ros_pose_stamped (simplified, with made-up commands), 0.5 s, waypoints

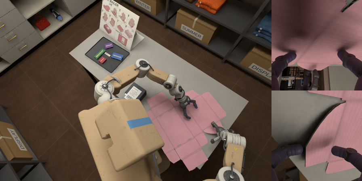R 556 -147 14, 23 28 -93, -7 96 27, 46, tips 0 -31 130, 0 32 131. L 495 29 17, 29 -63 -72, 91 42 -1, 76, tips 0 47 146, 0 -46 147. Base. Camera 85 -104 1125, 11 40 -91, 88 -46 -9
right_pose: {position: {x: 0.5564, y: -0.1470, z: 0.0144}, orientation: {x: -0.019, y: 0.983, z: 0.140, w: 0.118}}
right_gripper: {position: 0.0465}
right_thumb: {thumb_x: 0.0000, thumb_y: -0.0311, thumb_z: 0.1304}
right_index: {index_x: 0.0000, index_y: 0.0320, index_z: 0.1306}
left_pose: {position: {x: 0.4947, y: 0.0292, z: 0.0171}, orientation: {x: 0.496, y: 0.782, z: -0.205, w: 0.317}}
left_gripper: {position: 0.0763}
left_thumb: {thumb_x: 0.0000, thumb_y: 0.0467, thumb_z: 0.1459}
left_index: {index_x: 0.0000, index_y: -0.0462, index_z: 0.1467}
base: {forward: 0.0000, left: 0.0000, turn_left: 0.000}

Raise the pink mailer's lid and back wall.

right_pose: {position: {x: 0.5542, y: -0.1166, z: 0.0244}, orientation: {x: -0.035, y: 0.954, z: 0.275, w: 0.114}}
right_gripper: {position: 0.0476}
right_thumb: {thumb_x: 0.0000, thumb_y: -0.0318, thumb_z: 0.1302}
right_index: {index_x: 0.0000, index_y: 0.0324, index_z: 0.1313}
left_pose: {position: {x: 0.4936, y: 0.0291, z: 0.0093}, orientation: {x: 0.497, y: 0.784, z: -0.202, w: 0.313}}
left_gripper: {position: 0.0742}
left_thumb: {thumb_x: 0.0000, thumb_y: 0.0469, thumb_z: 0.1462}
left_index: {index_x: 0.0000, index_y: -0.0437, index_z: 0.1474}
base: {forward: 0.0002, left: 0.0000, turn_left: 0.000}
